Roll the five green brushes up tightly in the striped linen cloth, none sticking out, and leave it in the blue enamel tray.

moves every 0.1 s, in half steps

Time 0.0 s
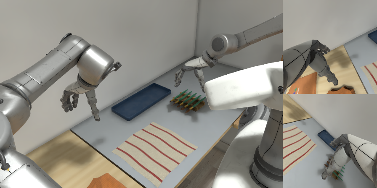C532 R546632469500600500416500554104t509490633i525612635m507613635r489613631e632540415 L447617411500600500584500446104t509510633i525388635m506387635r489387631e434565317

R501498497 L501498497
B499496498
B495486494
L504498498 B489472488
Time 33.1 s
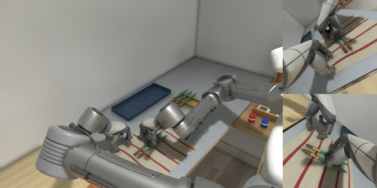C532 R500683440499600500434500575000t518541623i519560624m507547570r489545562e589637474 L471683435500600500431500427031t515473634i526426635m506426635r489457572e456594343

R503498501
hold
hold
hold
Rt500503499i500498499r500501500 Lm501499500
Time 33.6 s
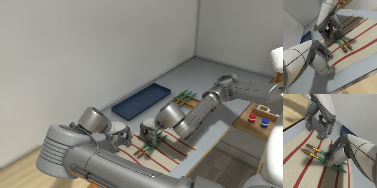C532 R500683441499600500434500575000t518541623i519560624m507547570r489545562e590637474 L471683435500600500431500427031t515473634i526425635m506426635r489457572e456594343

Rt500499500i500499500r500499500
Ri500501500r500499500 Li500500501
Rt500499500r500499500 Lm500500501
Rt500499500i500502500r500501500
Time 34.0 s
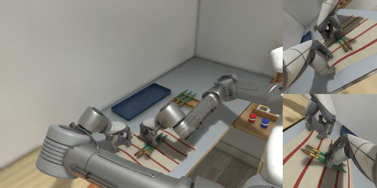C532 R500683441499600500434500575000t518540623i519561624m507547570r489544562e590637474 L471683435500600500431500427031t515473634i526426636m507425635r489457572e456594343

Rt499496500i499504500m500500504r500500503
Rt499494500i499507500m500500506r500499506
Ri499505500m500500507r500499506 Lm499500500
Rm499500505r500500505
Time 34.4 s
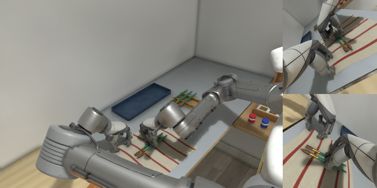C532 R500683441499600500434500575007t517534623i518567624m507547577r489543568e590637474 L471683435500600500431500427031t515473634i526426636m507425636r489457572e456594343

Rr500500503
R502484499m500500502r500500502
R503460501m500500502 Lm500500499
R512444514503500501500r500500501
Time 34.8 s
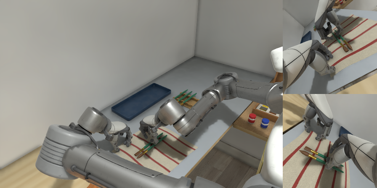C532 R501678441499600500434500575007t517534623i518568624m507547579r489544571e590635475 L471683435500600500431500427031t515473634i526426636m506426635r489457572e456594343

R531444539503500503500e538458525 Li499499500
R549460562506498504500e574458533
R560480577506498504500e596468528 Lm500500501
R564496582507498506500e605476520 Li500499500
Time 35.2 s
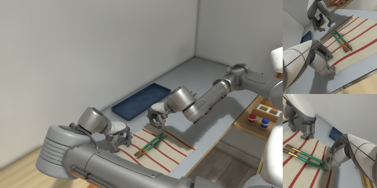C532 R511672455496600504433495574007t517533623i518568624m507547580r489543571e603627481 L471683435500600500431500427031t515473634i525426635m506425635r489457572e456594343

R564498582507498506500e610472516
R565498579507496506500e607468508
R563498580507498506500e605466503 Li501498500m501499500
R564500582507498506500e602466495
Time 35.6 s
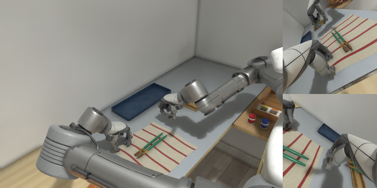C532 R522672471492599508432489572007t517533623i518568624m507547580r489543571e626621483 L471683435500600500431500427031t515473634i525426635m506426635r489457572e456594343

R564498582507498506500e598460490
R564496582507498506500
R563498580507498506500
R563498580507498506500
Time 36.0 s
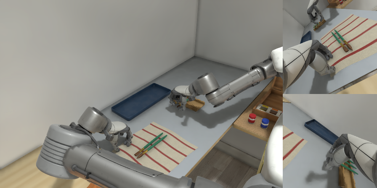C532 R537672491487598513431482570007t517533623i518568624m507547580r489543571e646612480 L471683435500600500431500427032t515473634i526425635m507425635r489457572e456594343

R566498581507498506500
R564496582507498508500 Li500500501
R563498580507496508500e551458477
R558502573507498506500 Lm499500500
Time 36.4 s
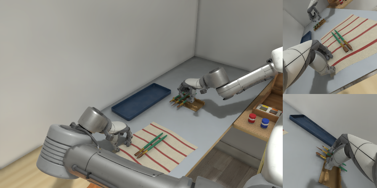C532 R550671509482597517430475567007t517533623i518568624m507547580r489543571e660602475 L471683435500600500431500427032t515473634i526426636m507425635r489457572e456594343

R549506562506498504500
R534506542
R519504520503500501500
R505500507 Li500499500
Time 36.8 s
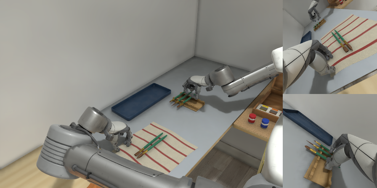C532 R556673517481596519430473567007t517533623i518568624m507547580r489543571e665599472 L471683435500600500431500427032t515473634i526426636m506425635r489457572e456594343

hold
hold
R500498496
hold
R497508497
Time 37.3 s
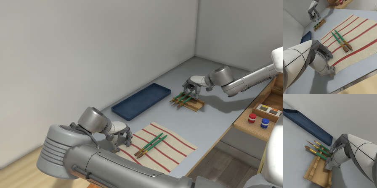C532 R556673517481596519431473567007t517533623i518568624m507547580r489543571e665600472 L471683435500600500431500427032t515473634i525425636m506425635r489457572e456594343

R490526496501500502500
R486536497
R487536499 Li501499500
R492524501
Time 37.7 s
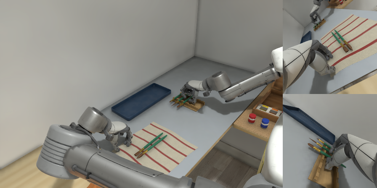C532 R553680517480596519431472567007t517533623i518568624m507547580r489543571e663607474 L471683435500600500431500427032t515473634i526425635m506425635r489457572e456594343

R497512499
R501500497500498500500
hold
R501498497
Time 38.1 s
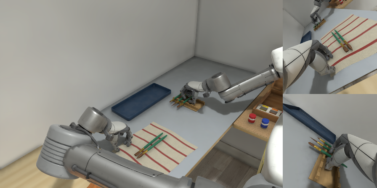C532 R553681517480596519430472566007t517533623i518568624m507547580r489543571e662608474 L471683435500600500431500427032t515473634i526425635m506425635r489457572e456594343

Rt501505500i500496500
Rt501506500i500495500 Li499500500
Rt501506500i501495500
Rt501506500i501494500
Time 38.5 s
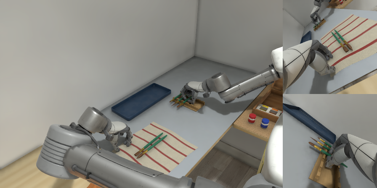C532 R553681517480596519430472566000t518539623i519564624m507547580r489543571e662608474 L471683435500600500431500427032t515473634i525425635m506425635r489457572e456594343

Rt501506500i501494500
Rt500502499i500498499 Lm501500500
Rt500504498i500496497m500500499r500500499
Rt501505497i501495496m500500496r500500497
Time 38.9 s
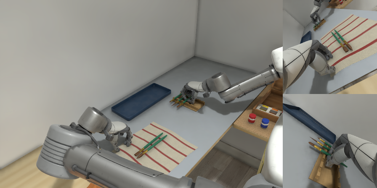C532 R553681517480596519430472566000t518541623i519562624m507547579r489543571e662608474 L471683435500600500431500427032t515473634i525425635m507425635r489457572e456594343

R498484494t501506498i501494497 Li501500500
R496456491m500500497r500500497
R482444471499502498500m500500497r500500497
R459454441495504493500m500500497r500500497
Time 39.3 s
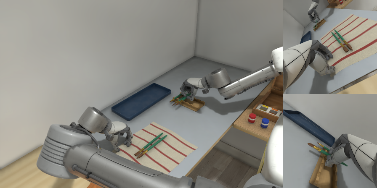C532 R551674513481596519431473567000t518541623i519561623m507547575r489544567e662604474 L471683435500600500431500427032t515473634i526426635m507425635r489457572e456594343

R441474418490504491500e450508525
R434486408489504489500m500500497r500501497e436522528
R434494406489504489500e425536528
R433496404492504490500e418544527 Lt500501500
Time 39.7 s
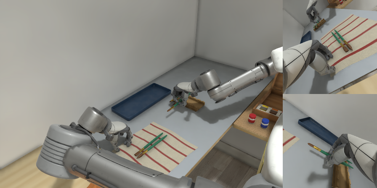C532 R539671496487598512431482570000t518541623i519561623m507547571r489544564e651607479 L471683435500600500431500427032t515473634i526425635m507425635r489457572e456594343

R434498406492504490500m500501498r500501498e408544524 Li499500501
R434498406489504489500
R434496406489504489500
R433498404489504489500
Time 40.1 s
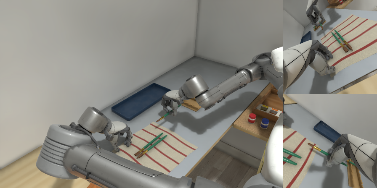C532 R525671477494600505433492574000t518541623i519561623m507548570r489545562e631617483 L471683435500600500431500427032t515474634i525426636m507425635r489457572e456594343

R430498408492504490500e380532503 Lt500499500i500499500
R427498411493502494500e379528495
R422496415497502497500e378526487
R418498421 Li500499500
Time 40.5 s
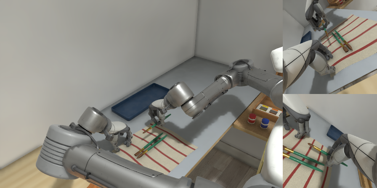C532 R508671456500600501434499575000t518541623i519561623m507548570r489545562e606623482 L471683435500600500431500427031t515473634i525426636m507425635r489457572e456594343

R421512429
R432536439
R452552457 Li500499500
R476556479e478532483
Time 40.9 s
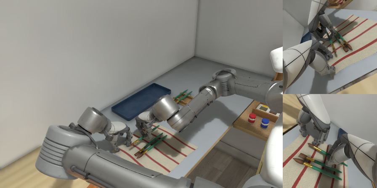C532 R496678445500600501434500575000t518541623i519561623m507548570r489545562e587631476 L471683435500600500431500427031t515473634i526425635m507425635r489457572e456594343

R496544495
Lt500501500
R502502499t500506498
R501498497
hold
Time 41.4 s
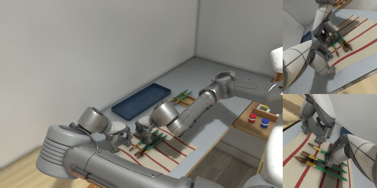C532 R495684445500600501434499575000t518542623i519561623m507548570r489545562e587634475 L471683435500600500431500427032t515473634i526425635m507425635r489457572e456594343

hold
Rt500504498i500497499
Rt500501500i500499500
Rt500499500i500501500
hold
